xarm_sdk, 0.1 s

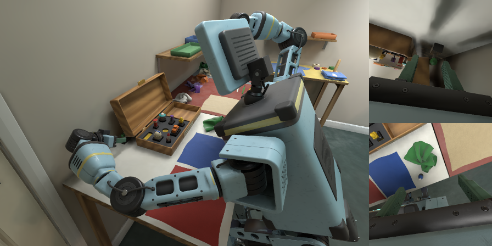R 347 -257 1111, 0 0 -100, 0 -100 0, 110. L 672 241 836, 10 -84 -54, 98 19 -10, 49. Base. Camera 60 650 1374, 44 -71 -55, -84 -54 3
right.set_servo_cartesian([346.9, -257.4, 1110.6, 180.0, -0.1, 0.0])
right.set_gripper_position(850)
left.set_servo_cartesian([671.8, 241.5, 836.3, -169.5, 56.8, 109.6])
left.set_gripper_position(381)
base.move(0.0, 0.0, 0.0)

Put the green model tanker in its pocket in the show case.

right.set_servo_cartesian([346.8, -257.4, 1110.6, 180.0, -0.1, 0.0])
left.set_servo_cartesian([678.1, 234.3, 833.4, -176.6, 51.0, 103.3])
left.set_gripper_position(358)
